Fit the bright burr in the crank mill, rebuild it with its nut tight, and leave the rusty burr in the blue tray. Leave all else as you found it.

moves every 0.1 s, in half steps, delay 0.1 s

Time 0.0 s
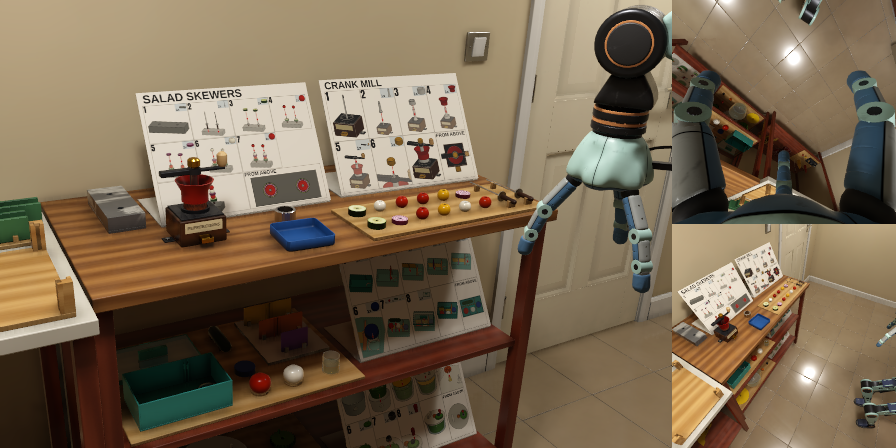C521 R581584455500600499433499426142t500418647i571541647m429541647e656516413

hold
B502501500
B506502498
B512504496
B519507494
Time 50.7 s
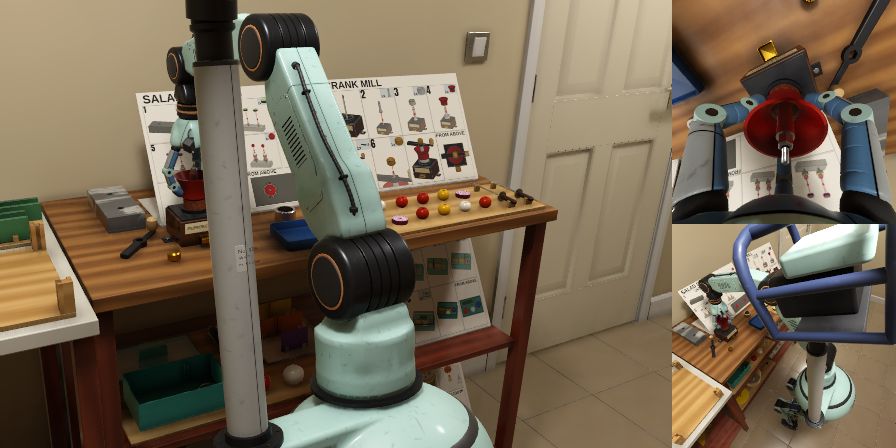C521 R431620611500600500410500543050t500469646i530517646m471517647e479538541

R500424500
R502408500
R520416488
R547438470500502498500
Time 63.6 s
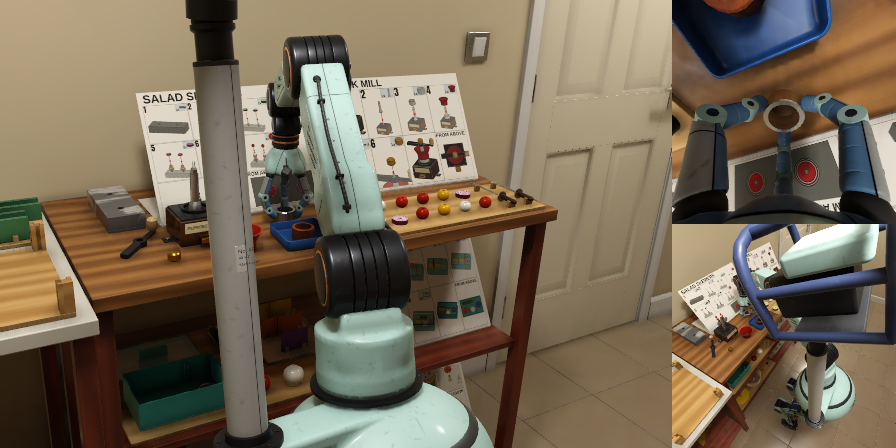C521 R476642637500600500410500543043t500470646i525515646m475515646e493548558

R500462500
R500438500500498500500
R500418500500496500500
R500404500500496500500
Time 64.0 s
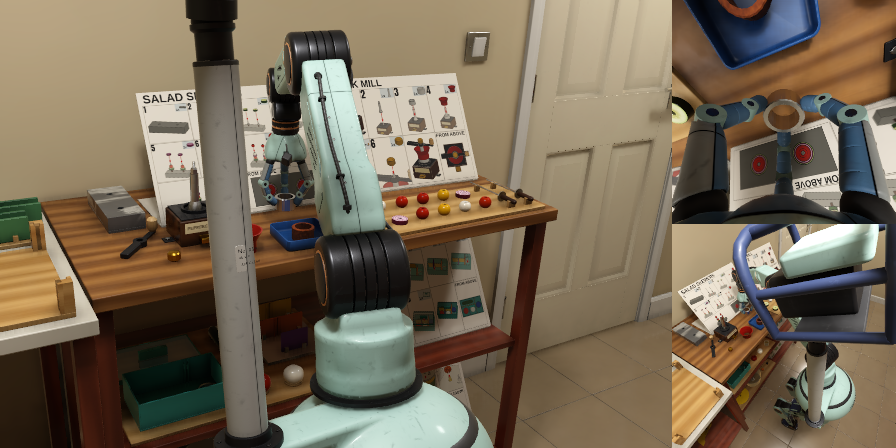C521 R476629637500600500409500542043t500470646i525515646m475515646e494545555

R500398500500494500500
R498396498500494500500
R489396494500494500500
R471404485498494500500
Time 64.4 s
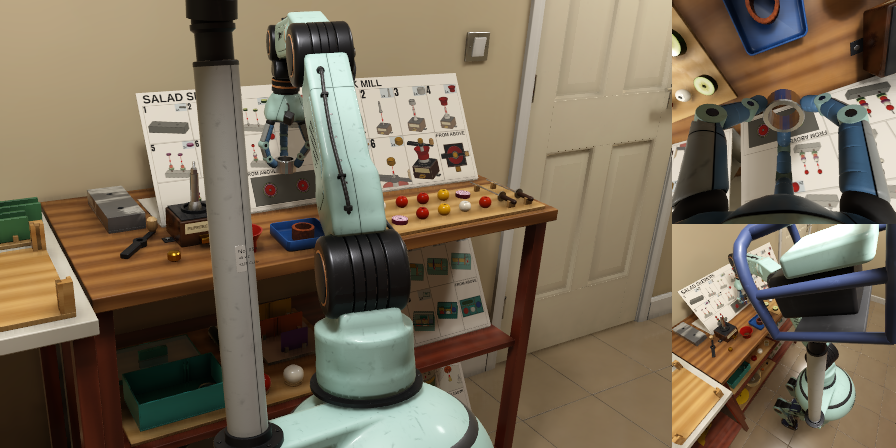C521 R476609637500600501408500538043t500470646i525515646m475515646e494542552

R452418473498494498500
R431444461500492498500
R415466454500492500500
R408484449500494502500
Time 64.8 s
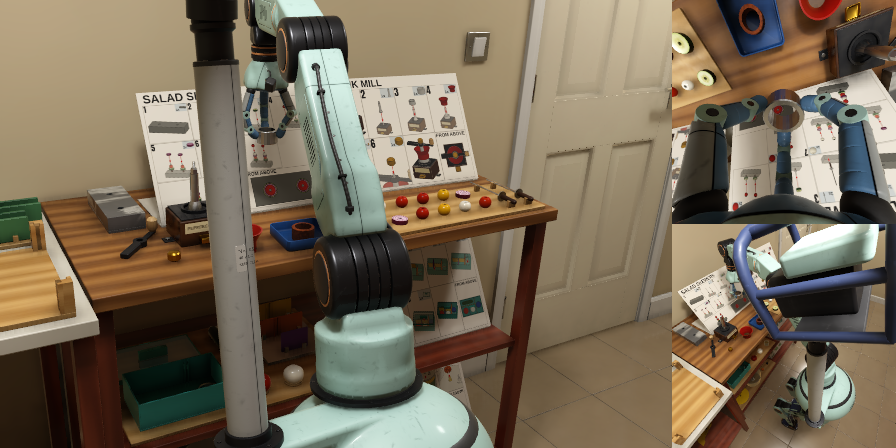C521 R464594630501600500406501533043t500470646i525515646m475515646e491540548

R408496449500494502500
R410500448498494500500
R410500448498496500500
R415506454500496500500
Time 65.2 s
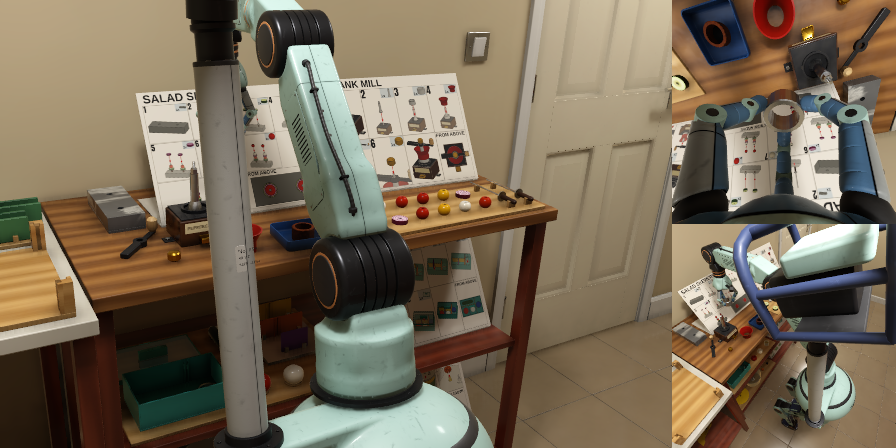C521 R441593617501600500404501529043t500470646i525515646m475515646e483537541

R427514459500496502500
R456522474
R484526491
R498518498498498500500
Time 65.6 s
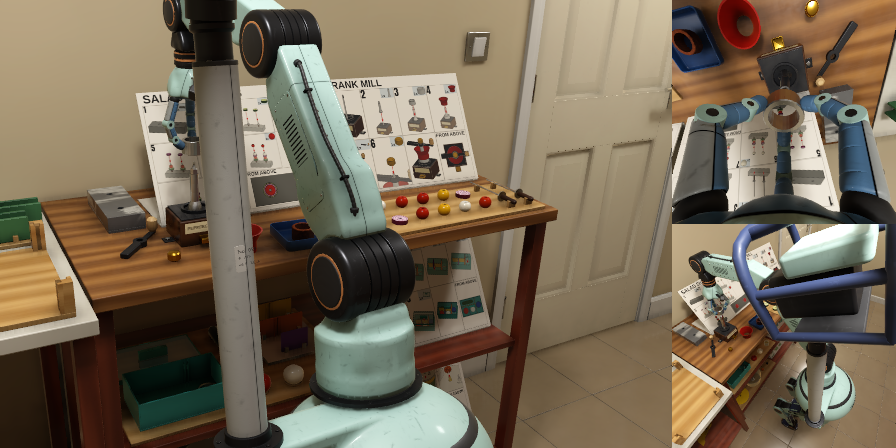C521 R431597611500600500404500527043t500470646i525515646m475515646e479537539

hold
hold
R502498500
hold
hold
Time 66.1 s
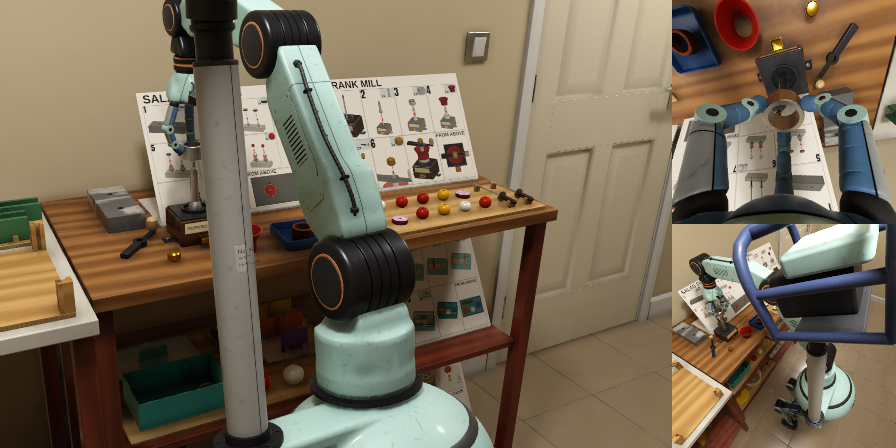C521 R431598611500600500403500526043t500470646i525515646m475515646e479537539

R500500502
hold
hold
hold
R500520500
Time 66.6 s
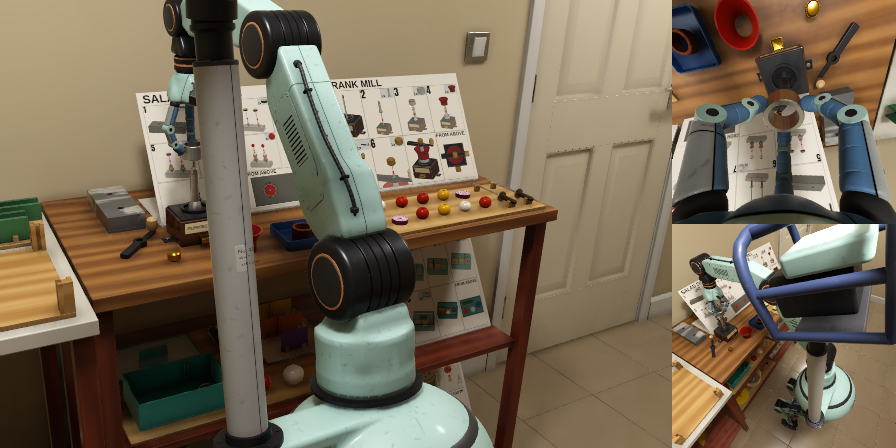C521 R431598611500600499403500526043t500470646i525515646m475515646e479537539

R500544500
R500562500
R500574500
R500574500
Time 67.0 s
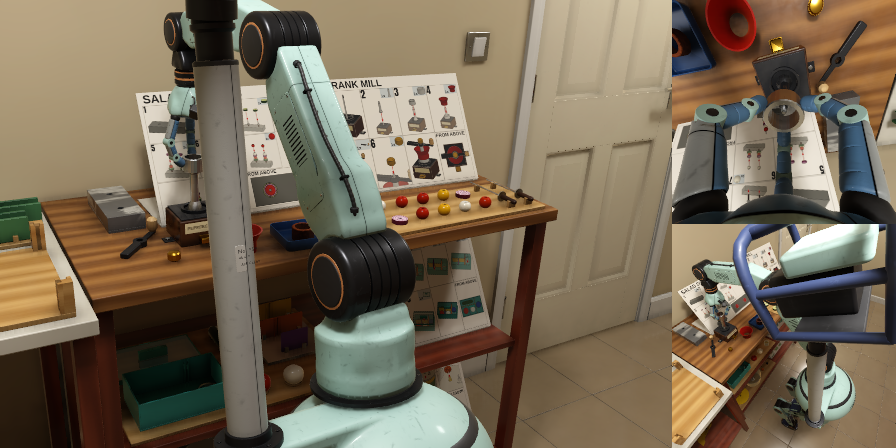C521 R431609611500600499404500526043t500470646i525515646m475515646e479538540

R502564500
R502546500
R500528500
R500518498
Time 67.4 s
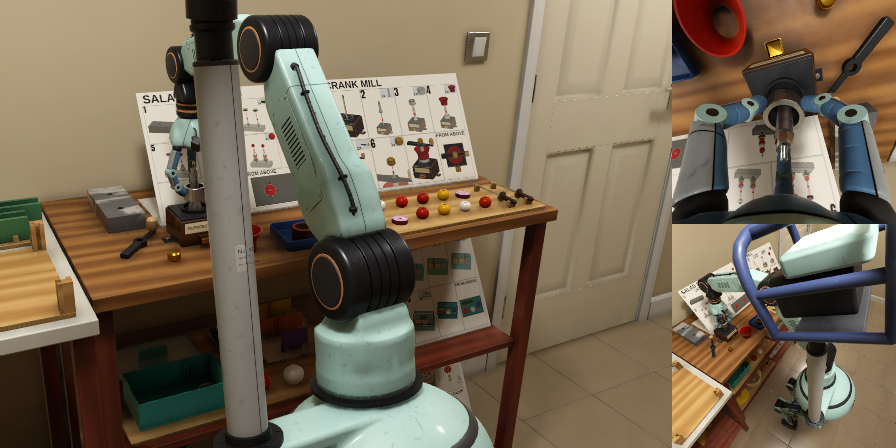C521 R431621611500600499404501526043t500470646i525515646m475515646e478539541

R500518498
R500516500
R500514500
R500508500i488491495
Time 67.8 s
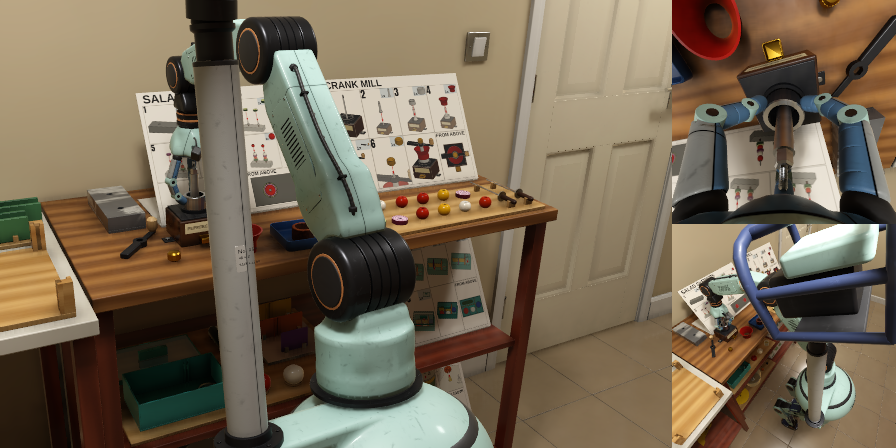C521 R431626611500600500404500526043t500470646i525515646m475515646e477540542

R500502500
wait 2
R500502500t500505499i493496498m506496498
Rt500501500i499500500m500500501
Rt500498500i502501500m498501500
R500498500t500499500i501500500m499500500
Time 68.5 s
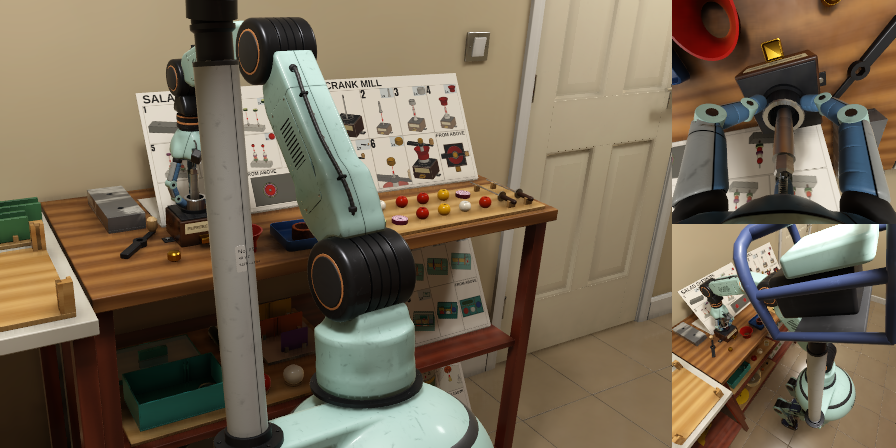C521 R431627611500600500404500526046t500469646i527515646m473515647e477540542

R500478500t500498500i502501500m498501500
R500450500t500496500i503502500m497502500
R500422500t500484500i514509500m485509500
R504404497t500479500i519511500m481511500
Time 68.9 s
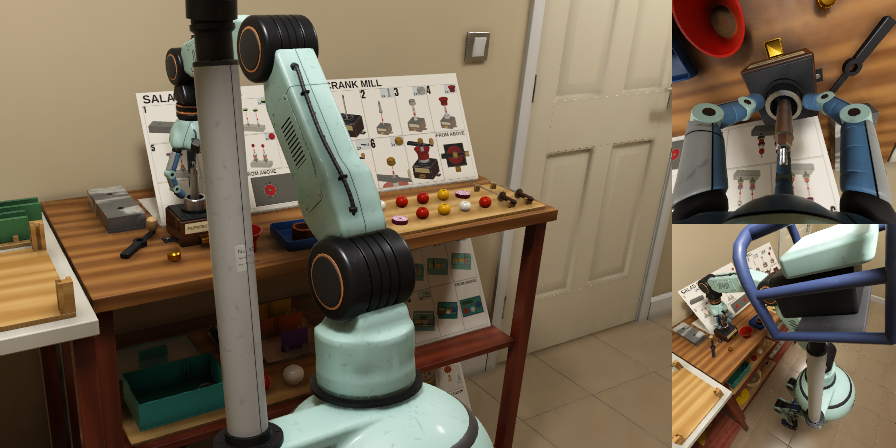C521 R431616611500600500404500526058t500462646i532518647m468518647e479538540

R518404488502504500500
R537418478500506500500i509505500
R562452461500510500500
R582486449500512500500m498501500
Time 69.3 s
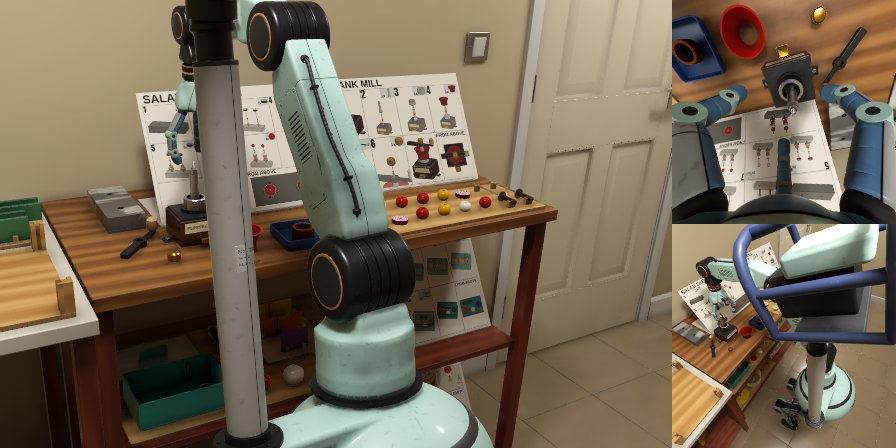C521 R439600606500600501405500531092t500446646i547527647m453527647e485531532

R589514444500514500500
R581536447498518498500
R558566462498518498500i500501500
R533590479500516498500
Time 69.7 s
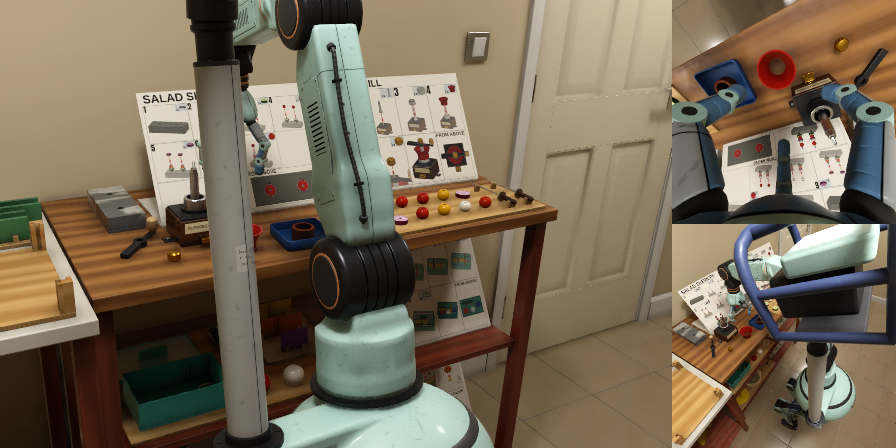C521 R455605596500600500409499541093t500446646i547527647m453527647e494523522

R515598491500514500500
R504590497500512500500
R500568500500508500500
R500542500
